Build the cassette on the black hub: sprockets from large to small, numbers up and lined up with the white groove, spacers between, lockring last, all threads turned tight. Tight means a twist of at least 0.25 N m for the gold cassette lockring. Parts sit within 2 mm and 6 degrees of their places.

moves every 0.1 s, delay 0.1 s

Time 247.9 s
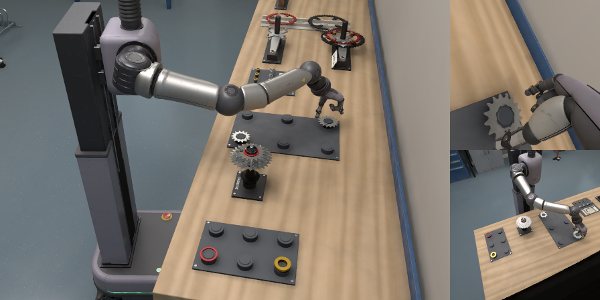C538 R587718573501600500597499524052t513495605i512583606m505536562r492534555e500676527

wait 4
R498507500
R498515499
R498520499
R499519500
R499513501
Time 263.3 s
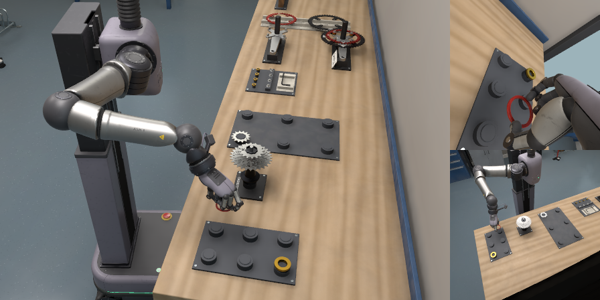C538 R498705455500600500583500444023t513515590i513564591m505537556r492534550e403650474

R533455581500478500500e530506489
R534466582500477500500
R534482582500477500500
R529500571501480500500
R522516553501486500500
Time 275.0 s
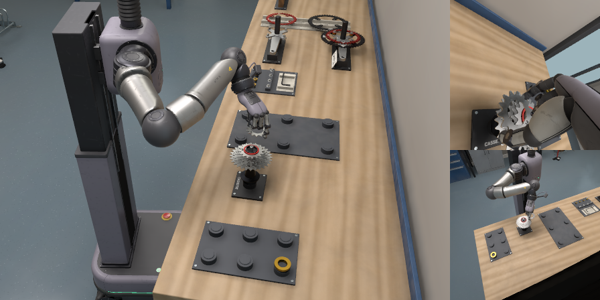C538 R520689509501600499548499412038t512504605i512573605m505537556r492535550e460658473

R489502471500546500500e497451505
R487508472499544500500e496460505
R489516477499535500500e498476504
R492517486499522500500e500488503
R496513494
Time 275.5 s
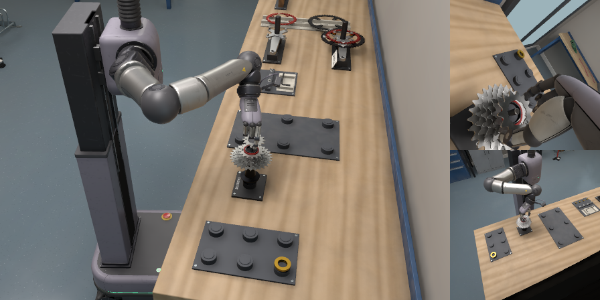C538 R517691499500600499499499400038t512504605i512573605m505537556r492535550e460645475

hold
hold
hold
hold
R499501501
R499503501
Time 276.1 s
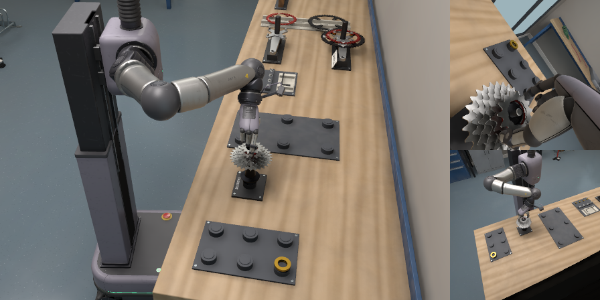C538 R516695497500600499490499401038t512504605i512573605m505537556r492535550e460644475

R499504501e500497501
R499503501500501500500e499494501
hold
hold
hold
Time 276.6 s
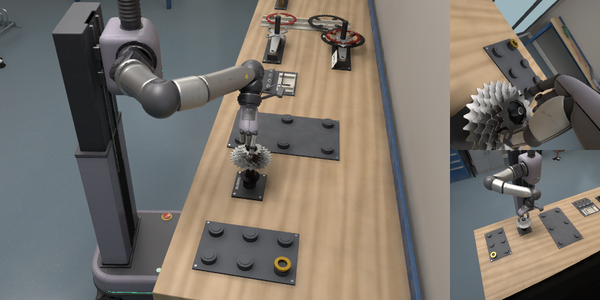C538 R515696497500600499489499401038t512504605i513573605m505537556r492535550e460643475

hold
R500501501
hold
R500501500e500497501
hold
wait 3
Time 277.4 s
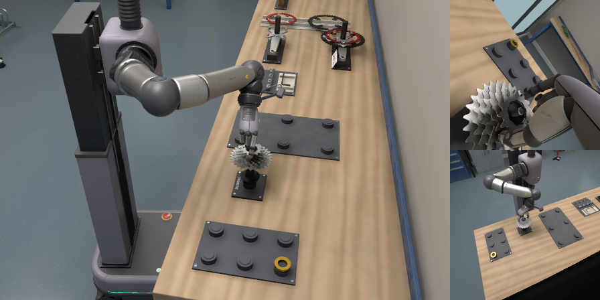C538 R515696497500600499489499401038t512504604i513573605m505537556r492535550e460642476

Rt501505500i500496500
Rt500502500i500499500
Rt500499500i500501500
Rt500498500i500502500
Rt500496500i500504500
Rt500496500i500504500
Rt500496500
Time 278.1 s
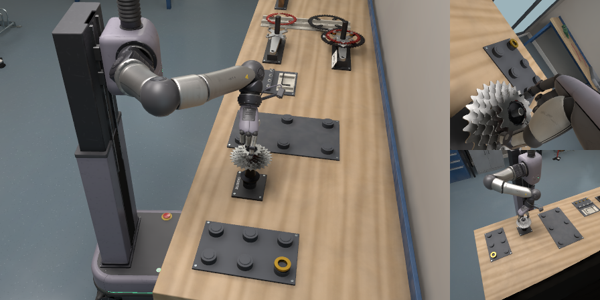C538 R515696497500600499489499401041t512502604i512575605m505537556r492535550e460642476

hold
hold
Rt500501500i500501500m500500503r500500502
Rm500500504r500499504
Rm500500505r500499504
Rr500499503
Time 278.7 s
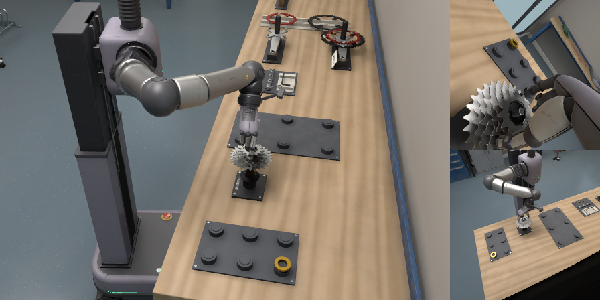C538 R515696497500600499489499401046t512499604i512579605m505536559r492534553e460642476

Rr500500502
hold
R501493499500499500500
R503483496500498500500e495491501
R512476484500494500500t500505500i500495500m500500501e491486501
R523477468500489500500e488482501
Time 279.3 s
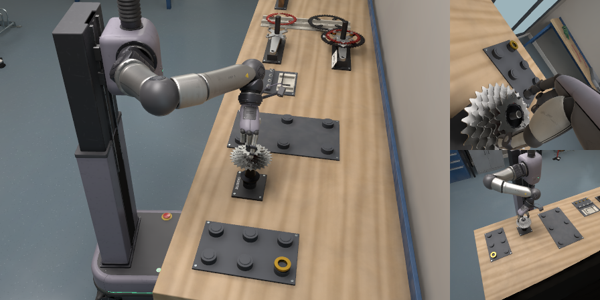C538 R516694496500600499490499400046t512499604i512579605m505536562r492534555e459641476

R534484450500483500500t500505500i500495500e486489498
R539493435500478500500t500505500i500495500
R536505426500474500500t500504500i500495500
R528516421500470499500t500504500
R518526419500467499500t500501500
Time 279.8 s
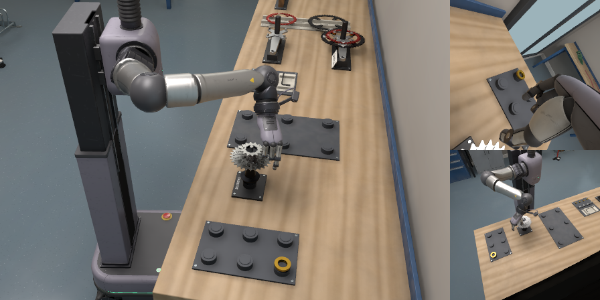C538 R529690475499600500516500401034t512507604i512570605m505536563r492534555e454638474

R509534419499465499500t501505500i501494500m500500498r500500499
R503539420499465499500t500501500i500498500m500500499r499500500
R499544422499464500500t501506500i501494500m500500498r500500499
R497544426500465500500t500499500i500503500m500500501r500500501
R496541431500468500500t500499500
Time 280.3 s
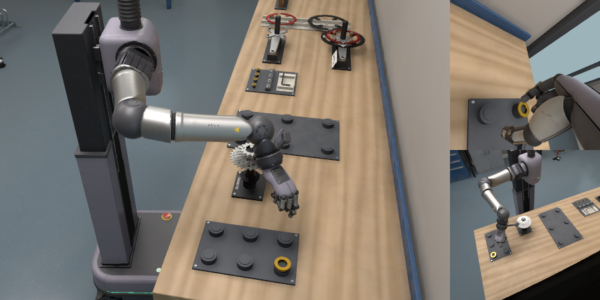C538 R532706441499600501563502422027t513512604i513565605m505536561r492534555e443654468

R496534440499473499500t500498500
R498525452498479498500
R499516467498486498500
hold
hold
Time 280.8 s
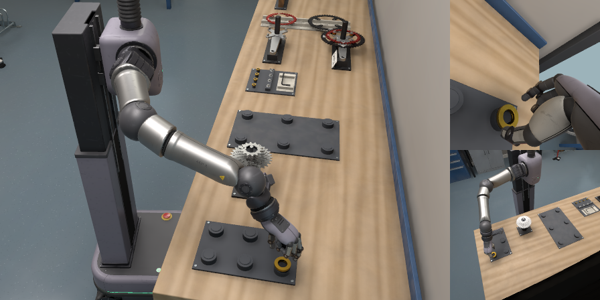C538 R532716422499600501582501443031t513510604i513569605m505536562r492534556e448654469

hold
hold
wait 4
R498499501
hold
hold
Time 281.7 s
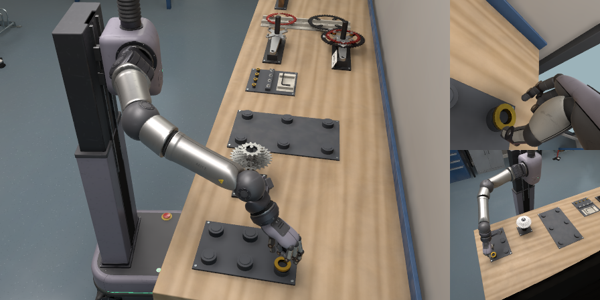C538 R532716422500600500582500443031t513510604i513569605m505536562r492534556e448654469

hold
R500499502
hold
R500500502
R499507502
R499515501
R499520501
R500519501
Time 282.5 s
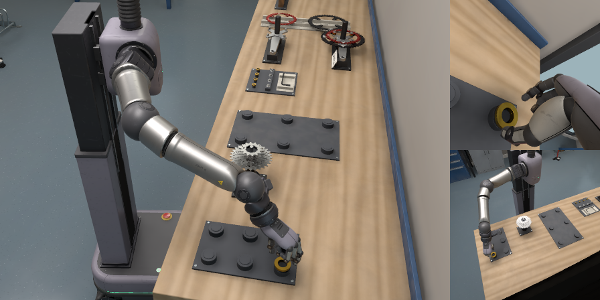C538 R531719422500600500582500443031t513510604i513569605m505536562r492534556e449655469

R500512501
hold
hold
Rt500505500i500496500
Rt500506500i500495500
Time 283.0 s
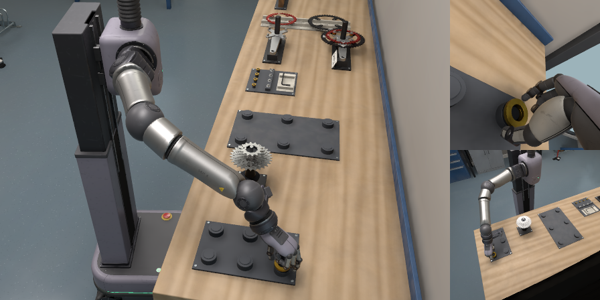C538 R531723422500600500582500443030t513510604i513569605m505536562r492534556e451655470

Ri500495500
Rt500504500i500495500
Rt500504500i500495500
Rt500502500i500498500
Rt500506499i500494499m500500498r500500498
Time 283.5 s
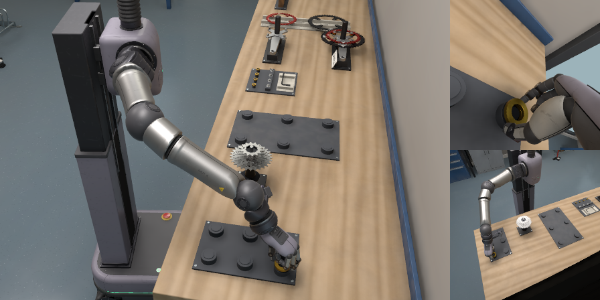C538 R531723422500600500582500443023t513515605i513564605m505536562r492534556e451655470

Rt500507499m500500497
Rt501508499i501492499r500500497
Rm500500497
Rm500500497r500500498
Rt500508499r500500498
Rm500500497r500500498
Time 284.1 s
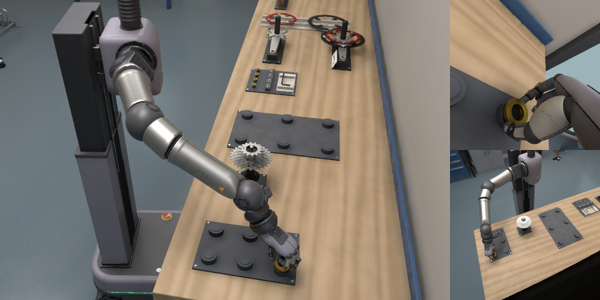C538 R531723422500600500582500443022t513516605i513563605m505537557r492534552e451655470

hold
Rr500500498
R499494504500497500500m500501498r500501498
R499483507500492500500
R497474514500481500500
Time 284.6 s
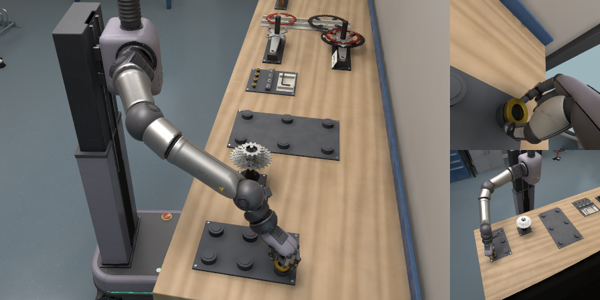C538 R531723422500600500583500444022t513516605i513563605m505537554r492534549e450655470

R495471524500466500500
R492473533500453500500
R491475539500444500500
R491475542500439499500
R491475544500437499500
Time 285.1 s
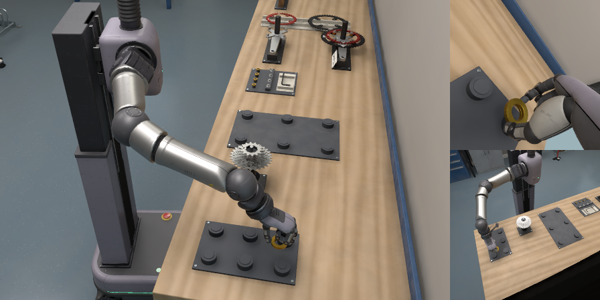C538 R529713432499600500600501493022t513516605i513563605m505538554r492535549e443657468

R491474544501436499500
R491474544501436499500
R491475544501436500500
R492475545501437500500
R492476545500437500500
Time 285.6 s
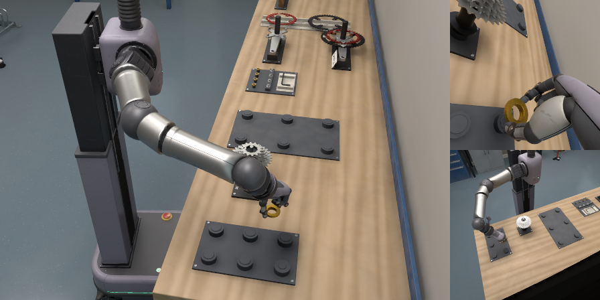C538 R526704449500600499570500571022t513516605i513563605m505538554r492535549e448654469

R491476545500437500500e534487513
R491476544500437500500e531489514
R490476544500437501500
R491477544500437501500
R491479544500437501500
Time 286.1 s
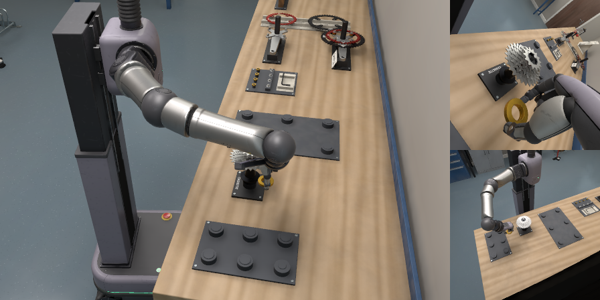C538 R522693467501600499483501599022t513516605i513563605m505538554r492535549e462647475

R491481543500437501500
R490484543500437501500
R490488543500438501500e512476515
R490492543501438501500e509473516
R490496542501439501500e507474515
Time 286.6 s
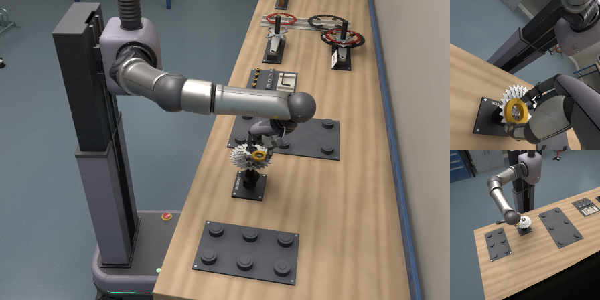C538 R519688484501600500414501551022t513516605i513563605m505538554r492535549e468639481

R490499541500440500500
R492505535500449500500
R494513526500461500500
R496516517501476500500
hold
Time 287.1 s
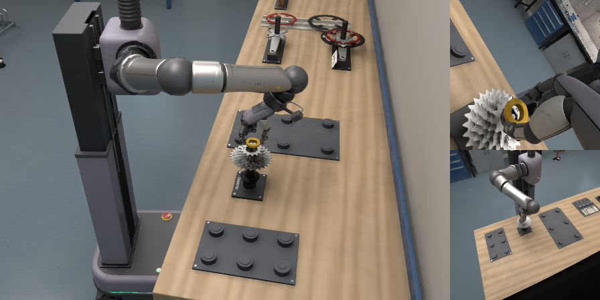C538 R516690496500600500400500490022t513516605i513563605m505538554r492535549e469633484

hold
R499501502500499500500
hold
hold
R499501501
R498503501
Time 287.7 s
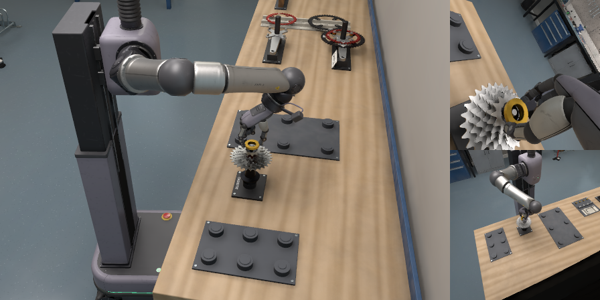C538 R516692498500600500401500484022t513516605i513563605m505538554r492535549e470634484

R498505501
R499504501
R499504501
hold
R499502501
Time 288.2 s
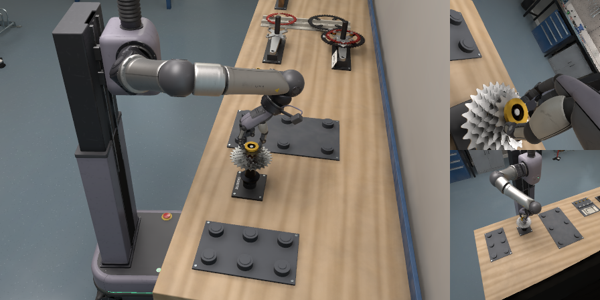C538 R516694498500600500401500484022t513516605i513563605m505538554r492535549e470634484

hold
hold
R499500501500522500500t501508499i500492499r500501499
R499500501500543500500t501509499
R499500501500562500500
R500500501500569500500m500500499r500501499
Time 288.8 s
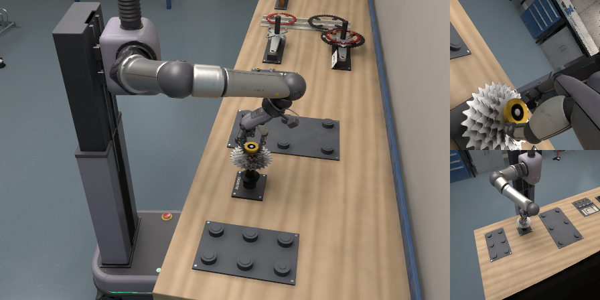C538 R515694497500600500400500509022t513515605i513562605m505538554r492536548e470635484

R500500501500572500500e473515478
R500500501500573501500
R500500501501573501500
R500500501501573500500
R500500501501573500500
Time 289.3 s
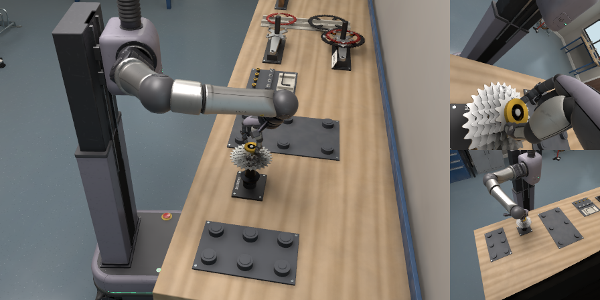C538 R515694497500600499459501591022t512516605i513563606m505538553r492537547e455641474

R500501502501573500500
R500501503501572500500
R500501503501572500500e451576491
R501501502501572500500
R501501500500573500500t505509498
